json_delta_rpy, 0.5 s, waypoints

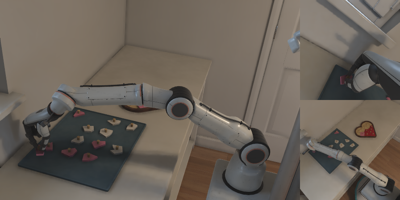R 882 230 861, 0 0 -100, 99 -10 0, 0, tips 21 51 176, 22 82 178, 9 62 96, -14 59 85, -31 58 77. Base. Camera 157 1191 1775, 24 -83 -50, -95 -31 7

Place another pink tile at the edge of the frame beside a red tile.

{"arm": {"position": {"x": 0.0, "y": -1.1, "z": 0.5}, "thumb": {"thumb_x": 0.2, "thumb_y": 3.4, "thumb_z": -1.0}, "index": {"index_x": 0.2, "index_y": -3.2, "index_z": -1.0}, "middle": {"middle_x": -0.1, "middle_y": 0.0, "middle_z": 0.1}, "ring": {"ring_x": -0.2, "ring_y": 0.3, "ring_z": -0.3}, "little": {"little_x": 0.6, "little_y": -0.1, "little_z": 0.2}}, "base": {"forward": -1.3, "left": -56.9, "turn_left": 0.0}}
